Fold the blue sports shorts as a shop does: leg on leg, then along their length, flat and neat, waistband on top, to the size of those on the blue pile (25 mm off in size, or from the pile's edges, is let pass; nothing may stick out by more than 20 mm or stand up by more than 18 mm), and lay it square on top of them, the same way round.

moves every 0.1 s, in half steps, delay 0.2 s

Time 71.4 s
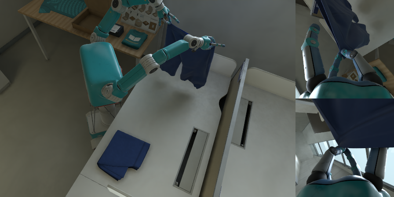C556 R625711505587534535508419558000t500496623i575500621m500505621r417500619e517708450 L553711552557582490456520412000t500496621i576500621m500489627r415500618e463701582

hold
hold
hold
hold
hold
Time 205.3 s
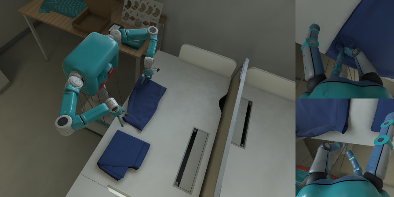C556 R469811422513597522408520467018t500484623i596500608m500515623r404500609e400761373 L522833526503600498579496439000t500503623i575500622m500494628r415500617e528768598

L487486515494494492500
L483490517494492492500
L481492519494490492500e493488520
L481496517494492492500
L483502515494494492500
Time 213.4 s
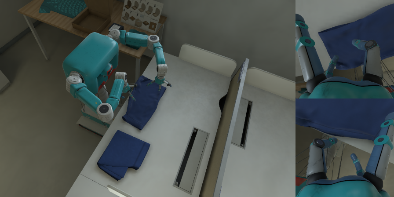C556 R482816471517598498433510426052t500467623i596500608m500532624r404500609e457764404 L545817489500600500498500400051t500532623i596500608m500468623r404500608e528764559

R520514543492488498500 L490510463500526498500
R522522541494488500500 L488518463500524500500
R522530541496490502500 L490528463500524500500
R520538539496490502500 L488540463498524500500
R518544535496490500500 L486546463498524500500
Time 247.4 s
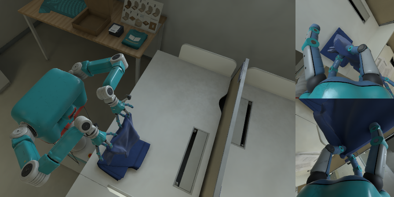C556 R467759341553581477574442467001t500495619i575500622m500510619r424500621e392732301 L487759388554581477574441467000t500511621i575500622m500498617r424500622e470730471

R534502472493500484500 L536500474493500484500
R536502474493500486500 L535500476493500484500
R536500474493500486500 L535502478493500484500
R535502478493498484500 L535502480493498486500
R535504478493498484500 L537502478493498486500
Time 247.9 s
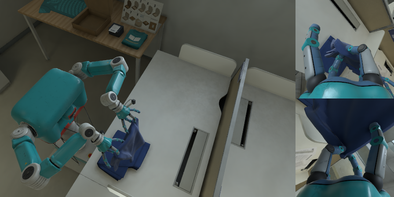C556 R477760333564571472565430471001t500495619i575500622m500510619r424500621e392735299 L498760381565571472565430471000t500511621i575500622m500498617r424500622e471733467

R539504476493500486500 L541504478493500486500
R545506477495500486500 L545508479493500486500
R549510479495500486500 L549510479493500486500
R549512477493500486500 L551512479495500486500
R549514479493500486500 L549514481495500486500
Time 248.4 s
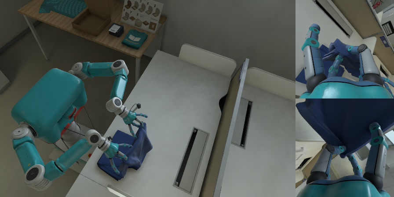C556 R491763326574559468554419477001t500496619i575500622m500510619r424500621e395741299 L511763373574559468554419477000t500511621i575500622m500498617r424500622e472738462

R545516483495500486500 L545516483493500486500
R537518484495500486500 L539518486493500486500
R531518488493500486500 L531518488495500486500
R518522493495500486500 L520520493495500486500
R508524496495500488500 L510524499495500488500e504514500
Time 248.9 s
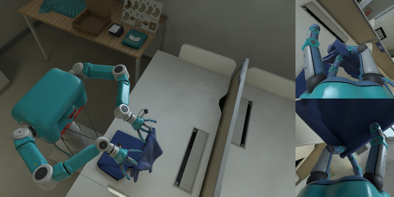C556 R503767321580548465544412481001t500496619i575500622m500510619r424500621e399746300 L523768369580548465544412481000t500511621i575500622m500498617r424500622e473744459

R498530500 L498530502496500492500
R492536504498500496500 L492534506
R486542505498500496500 L488544507498500498500
R482546507498500496500 L486548507498500496500
R480546507 L481546509
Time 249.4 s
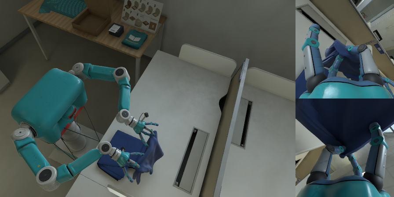C556 R505777320584540464536408484001t500496619i575500622m500510619r424500621e399754299 L526777368584540463537408484000t500511621i575500622m500498617r424500622e475750460

R479544509498500498500 L479542511498498498500
R477540511 L477540513
R473538511500500500500 L475540513500500500500
R469534510 L471534512
R467532514500502502500 L467530514502500502500
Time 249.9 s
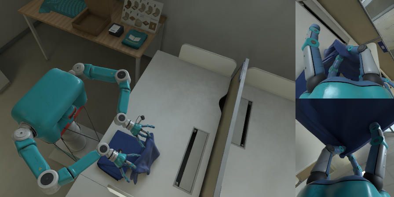C556 R500790322585538464535407485001t500496619i575500622m500510619r424500621e398761297 L520791370585538463535408485000t500511621i575500622m500498617r424500622e476757461

R465526516502502502500 L467528516e502506504
R465524516502500502500 L465524518502500502500
R461520516502500504500 L461520518502500504500
R459516518502500504500 L461518518502498504500
R461514518502500504500 L463514518502500504500
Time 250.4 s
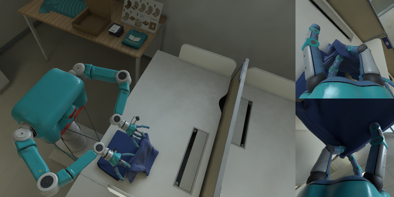C556 R491799326584540464537408484001t500496619i575500622m500510619r424500621e396765294 L511799374584540463537408484000t500511621i575500622m500498617r424500622e477760463

R465512514502500504500 L463510516502500504500
R471506512 L471506512
R477502509500500502500 L479502509502500502500
R488498505 L488500505
hold
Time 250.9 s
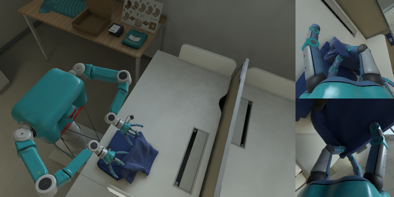C556 R482803330583543464540410482001t500496619i575500622m500510619r424500621e394766293 L502803378583543464540410483000t500511621i575500622m500498617r424500622e477761465

R498496502
hold
hold
hold
hold
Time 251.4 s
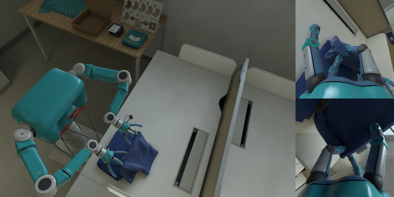C556 R481803330582544464540410482001t500496619i575500622m500510619r424500621e394766293 L502803378582544464541410482000t500511621i575500622m500498617r424500622e477761465

R492500504 L492498504
R486504507500500502500 L486502507
R479508511 L479508513502500502500
R475512513502500504500 L477514515502498504500
R471516516502500506500 L473516517502498504500
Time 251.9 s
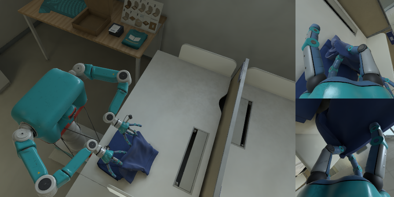C556 R479804331582545465541411482001t500496619i575500622m500510619r424500621e394766293 L500804379582544464541410482000t500511621i575500622m500498617r424500622e478762465

R469518516502500504500 L469518518502500504500e500502502
R467520518502500504500 L467520520504500506500
R467520516502502506500 L467520518
R469522516502500506500 L469522516502500504500
R469522516502500504500 L469520516502500506500
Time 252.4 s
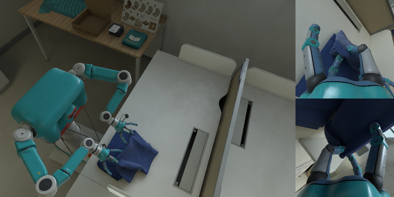C556 R472809335580549465545413481001t500496619i575500622m500510619r424500621e393768293 L493809383580549465545413480000t500511621i575500622m500498617r424500622e478763466

R467522514502500504500 L469520516504500506500
R469522516502500506500 L469522516
R469522514502500504500 L469524514502498504500
R469522514502500504500 L469524514502498504500
R471520510502500504500 L471522512502500504500
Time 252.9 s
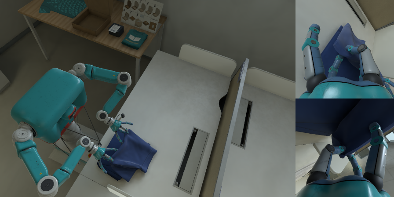C556 R463817340577554466550416479001t500496619i575500622m500510619r424500621e394773293 L484817388578553466549415479000t500511621i575500622m500498617r424500622e478768465

R475520511502500504500 L475518511502500504500
R481516509 L481514509
R486510505 L486510507502500502500
L492504504
R496498502
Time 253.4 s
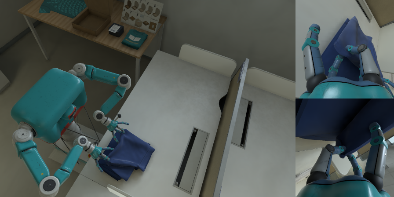C556 R457823342576557467552418478001t500496619i575500622m500510619r424500621e393776293 L478823390576556468552417478000t500511621i575500622m500498617r424500622e477772465

hold
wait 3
L498496502
R494498502502502502500 L494498504e502492498
R492502504 L492502506
R488504505500500502500 L490504505502500502500
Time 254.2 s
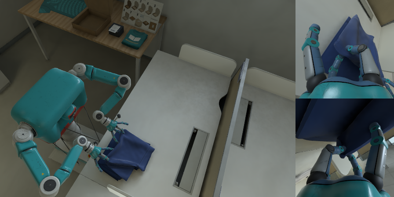C556 R456824343575557467553418477001t500496619i575500622m500510619r424500621e393777293 L477824391575557468552418477000t500511621i575500622m500498617r424500622e477772464

R486506507502500504500 L485506509502500504500e500494498
R483510509502500504500 L483510511502500504500e498488492
R481510509502500504500 L483510509502500504500e498492492
R481512509502500504500 L483512509502500504500e498500494
R483512509502500504500 L483512511502500504500
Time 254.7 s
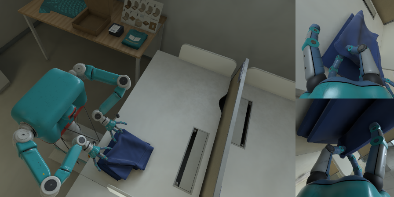C556 R452827345573560468555420476001t500496619i575500622m500510619r424500621e394779294 L473827393574560468555420476000t500511621i575500622m500498617r424500622e477770463

R483512509502500504500 L483512511502500504500
R484512507502500504500 L483512509502500504500
R486512507502502504500 L484512507
R486510505 L486512505502500502500
R488508505500500502500 L490508505
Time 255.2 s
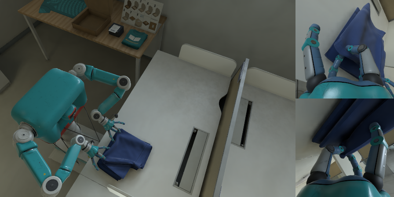C556 R448831347571564469558423474001t500495619i575500622m500510619r424500621e394782295 L469831395571563469557422475000t500511621i575500622m500498617r424500622e477773462

R492506504 L492506504500500502500
R496502502500500502500
hold
hold
hold
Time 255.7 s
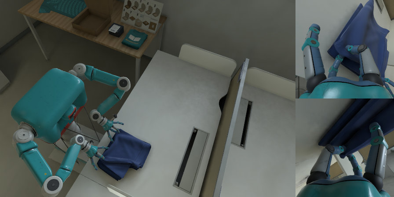C556 R447833347570565469559424474001t500495619i575500622m500510619r424500621e394783295 L468833395570564469559423475000t500511621i575500622m500498617r424500622e477775462

Rt500523481i501500500m500469472 Lt500475480m500528472
Rt500513489i506500497m500478483r494500497 L498496502502498500500t500484488i506500497m500517485r494500497
Rt500493500i512500494m500499498r486500493 Lt500501498i514500492m500494500r487500493
R496496500502498498500t500480503i515500491m500515503r483500490 Lt500513502i516500490m500478505r485500491
Rt500479503i513500491m500518504r487500491 L498496502500500502500t500515503i514500490m500475506r489500492
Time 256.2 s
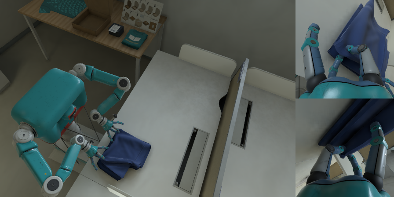C556 R447833347570565469559424474003t500493620i581500619m500509619r418500619e394783295 L468833395571564470559423474002t500512620i581500619m500497617r418500619e477775462

Rt500483503i510500492m500519505r494500495 Lt500514503i510500493m500479505
R500496502t500494501m500508502 L500496500500500500500t500505501m500491502r496500497
Ri504500497m500501500r497500497 Lm500492502
Lt500498500
Rr496500496 Lm500492502r497500497
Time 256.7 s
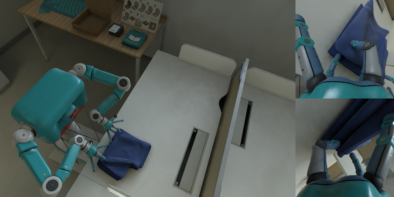C556 R447832347570564470559424474039t500475622i596500609m500527623r408500612e393783294 L468832396570565470559424474036t500527623i596500608m500478622r408500613e477774462

Rt500497502m500499500 Lr497500497
Lm500491503r497500497
Lm500491503r498500498
Lm500491503
L498500502m500490503
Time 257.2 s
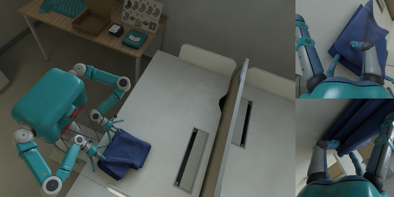C556 R446832347570565470559424474038t500475623i596500608m500526623r408500612e393783294 L468832395570565470559424474035t500525623i596500608m500477622r408500612e477774462

Lr498500498
Re504492502 Lr498500498
Re514470505 Lm500490502
Rt500496501e523450511 Lm500490502
Re527440516 Lr496500497
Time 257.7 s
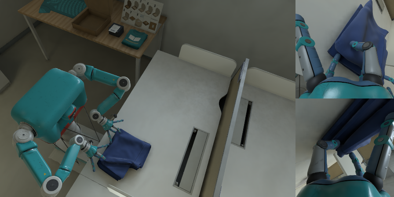C556 R446832347570564470559424474037t500475623i596500608m500526623r408500612e395780295 L467832396570565470559424474036t500525623i596500608m500476623r410500614e477774462

Re529436522 Lm500489502
Re527438524
Re526440530 Lr497500497
Re526440534 Lm500489502r497500497
R498496500e520452531 L496500502r497500497
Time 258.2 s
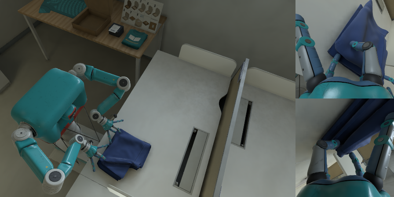C556 R447832347571564470559423474038t500475623i596500608m500526623r408500612e401766299 L468832396570564470559424474037t500525623i596500608m500475623r407500611e477774462

R498492502498500500500e513470521 L496496502e498486492
R494490504e507486512 L492496502e499478488
R490492505500502502500 L486496505e499482488
R484494507t500502499 L481496509500502502500m500492502e498486492
R479492511500500502500 L479494509m500497501e497484488
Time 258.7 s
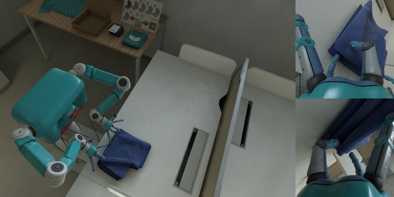C556 R446831348570564470559423475041t500471624i596500608m500526623r408500612e405755305 L466831396570565470559424474041t500525623i596500608m500471624r407500611e476771461

R477490511502498502500 L477492509502500502500m500506499e497482486
R477490509502500504500t500501500 L475490511502500504500m500508498e495482486
R477488509t500501500 L477488509502500504500m500507498e497478488
R477486511502500504500 L477486509502500504500m500504499e495482488
R479484509 L479484509502500504500e495480490
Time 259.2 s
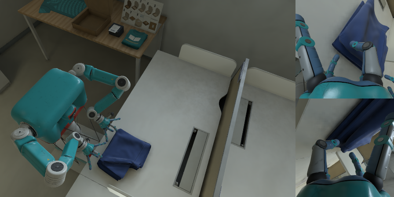C556 R440830350568567470561426473039t500474623i596500608m500526623r408500612e406754306 L460830399568567470561426473040t500526623i596500608m500472623r407500611e476765457

R483482509502500504500 L481482509502500504500e495472490
R486482507502500504500 L486482507502498504500e498474494
R490480505502500504500 L490480503502500504500
R491480512504496506500e502440528 L492478504502500506500
R491480510504498506500e510374579 L492478504504500506500
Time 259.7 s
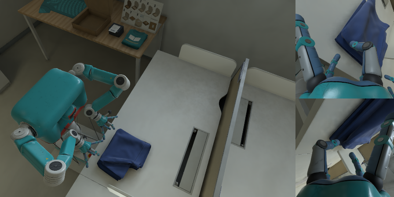C556 R436826352566570471564428472038t500474623i596500608m500526623r408500612e405751306 L456826400566570472564429472038t500526623i596500608m500474623r407500611e475760455

R494478508504500506500e503342626 L492476506504500506500
R494476502502500506500e487344656 L492474504502500506500
R494472494502502506500e470376645 L494474502502500506500
R494470496502504506500e462416600 L496476502502500506500
R496476498502502506500e467450554 L498478500502500504500
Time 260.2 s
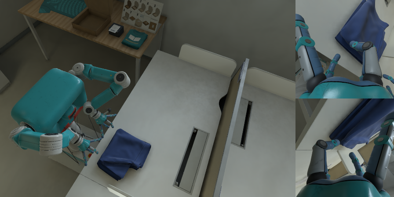C556 R434820354562574474568433471038t500474623i596500608m500526623r408500612e403714338 L454820401561575473569434470038t500526623i596500608m500474623r407500611e475754458

R498482500e479472523 L498482500502500502500
R500488502500500502500 L498488500502500502500
hold
hold
hold
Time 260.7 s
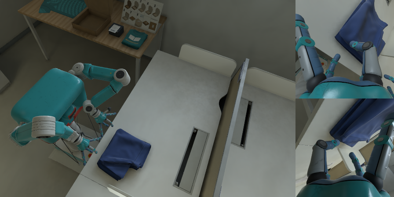C556 R434816353559576474570435470038t500474623i596500608m500526623r408500612e397706346 L454816401559577474570436469038t500526623i596500608m500474623r407500611e475752459

R498496500
R498496500500500502500t500504500m500496500 L500498500t500495500m500504500
R502498498502500504500t500512500m500488500e497498488 L504498498502500504500t500488500m500512500
R508498494504500508500t500512500m500488500e493500474 L508496496504500508500m500512500
R515498491505500512500t500505498m500493497e488498463 L513496491505500512500t500495498m500507498
R517498491507500516500t500515492i498500502m500478488r498500498e486498461 L517498489507500516500t500485492i498500502m500521488r499500499
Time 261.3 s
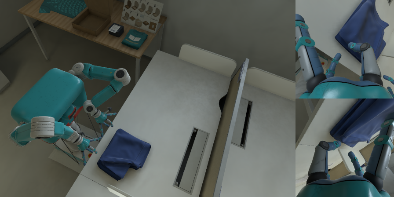C556 R434816353556579475572438469021t500484624i596500608m500518624r408500612e396706343 L455817401556579476572439468020t500516624i596500608m500482624r407500611e475751461

R519500489509500521500t500504498i499500500m500494498r496500496e488498465 L521500489509500521500t500496498i499500500m500506497r497500497
R523500489511500523500t500512495i498500502m500484492r498500498e489500473 L523500487509498523500t500489495i498500502m500516492r499500499
R523502489511500525500t500516489i497500503m500479483r499500500e495502482 L521500487509500523500t500485490i496500503m500521485r501500501
R523502489511500525500t500493504i502500498m500508505r495500496e501506484 L521500487509500523500t500483488i495500504m500522482r504500503
R523502491511500523500t500492504i503500497e506516472 L521502487509500525500t500506504i503500497m500491506r496500496
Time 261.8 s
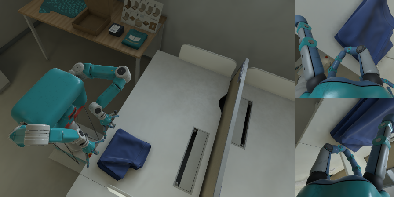C556 R440818350539590482583457464000t500495619i593500611m500503617r409500613e393705335 L460818398540590483583456464000t500505619i593500612m500498616r408500612e477752466

R523506491511500523500m500511506e509532450 L521508489511500525500t500508504m500488507r496500496
R521512489511500523500e514548437 L521512489511500523500r494500495
R519516489511500523500m500502501 L521514491511500523500
R516518493509498523500 L516516493509500521500
R512518497509498521500 L514518495507500518500
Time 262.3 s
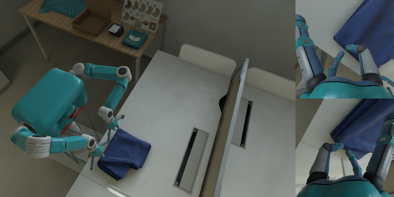C556 R446821347519598492589480460013t500487623i596500609m500513623r404500609e396715322 L466821395519598492590480461012t500513623i596500609m500487623r405500609e477755467

R510514497507500514500 L512514495505500514500m500500501
R506510496503500510500 L506510496503500510500
R502504500 Lm500501500r498500498
L500498500
L500496500500500500500
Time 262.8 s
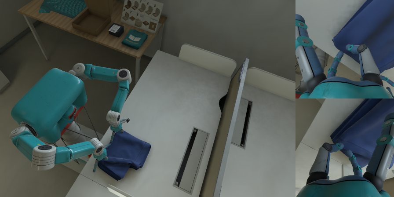C556 R448825346506600497591494460013t500487623i596500609m500513623r404500609e400723317 L469825394507600497592493461013t500513623i596500609m500487624r405500610e477759466

Lr497500497
R500498500 L498498500
R500502500 L498502500r497500497
R500506500 L498506502
R500510500 L498508502
